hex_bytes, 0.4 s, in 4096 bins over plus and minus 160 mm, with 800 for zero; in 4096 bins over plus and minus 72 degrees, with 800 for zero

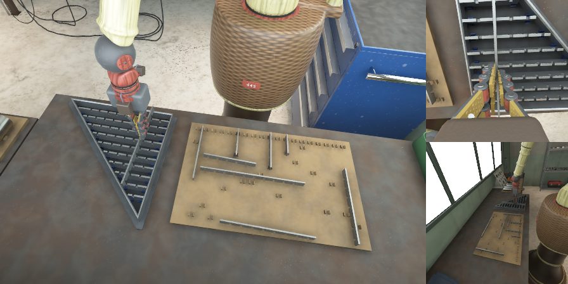R -192 632 464, 0 100 0, -99 0 16, 3. Camera 714, 3 83 56, 100 -4 0

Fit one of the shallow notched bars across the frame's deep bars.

80380087A800800800FFF
